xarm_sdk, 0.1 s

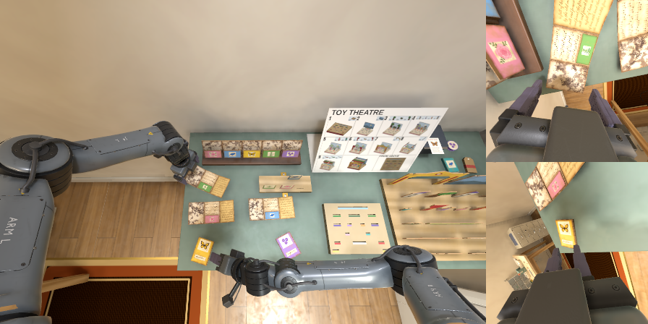R 170 87 88, 19 62 -76, -22 -73 -64, 26. L 499 220 60, 0 0 -100, -91 40 0, 94. Base. Head 0 69. Camera 216 0 889, 36 0 -93, 0 -100 0
right.set_servo_cartesian([170.5, 87.4, 87.7, -139.9, 0.0, -16.8])
right.set_gripper_position(234)
left.set_servo_cartesian([499.0, 219.9, 60.3, 179.8, 0.1, -113.8])
left.set_gripper_position(849)
base.move(0.0, 0.0, 0.0)
head.move(-0.1, 68.8)

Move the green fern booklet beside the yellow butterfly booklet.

right.set_servo_cartesian([170.4, 87.4, 87.7, -139.8, -0.1, -16.9])
left.set_servo_cartesian([499.5, 220.4, 49.8, 179.8, 0.1, -113.8])
base.move(-0.2, 0.1, 0.0)
